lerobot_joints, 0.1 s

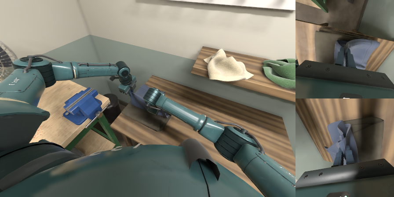R joints 53 -6 -78 73 -158 89 173, 487 97 882, 46 -7 -88, -87 13 -47, 9. L joints 74 51 -96 86 76 -62 121, 526 295 884, 18 -3 -98, 97 -14 18, 7. Torso joints 473. Base. Head 20 49. Camera 103 27 1398, 62 23 -75, 34 -94 0
{"right_j1.pos": 52.6, "right_j2.pos": -6.5, "right_j3.pos": -78.1, "right_j4.pos": 73.0, "right_j5.pos": -157.8, "right_j6.pos": 88.7, "right_j7.pos": 172.8, "right_grip.pos": 8, "left_j1.pos": 74.4, "left_j2.pos": 50.9, "left_j3.pos": -96.4, "left_j4.pos": 86.2, "left_j5.pos": 75.7, "left_j6.pos": -62.0, "left_j7.pos": 121.2, "left_grip.pos": 7, "t1.pos": 472.5, "forward.pos": 0.0, "left.pos": 0.0, "turn_left.pos": 0.0, "pan.pos": 20.1, "tilt.pos": 48.8}

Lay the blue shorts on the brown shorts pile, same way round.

{"right_j1.pos": 52.1, "right_j2.pos": -6.2, "right_j3.pos": -78.4, "right_j4.pos": 73.6, "right_j5.pos": -158.2, "right_j6.pos": 88.9, "right_j7.pos": 173.4, "right_grip.pos": 4, "left_j1.pos": 74.2, "left_j2.pos": 50.9, "left_j3.pos": -96.6, "left_j4.pos": 86.3, "left_j5.pos": 75.7, "left_j6.pos": -62.4, "left_j7.pos": 121.3, "left_grip.pos": 4, "t1.pos": 472.5, "forward.pos": 0.0, "left.pos": 0.0, "turn_left.pos": 0.0, "pan.pos": 20.0, "tilt.pos": 48.8}
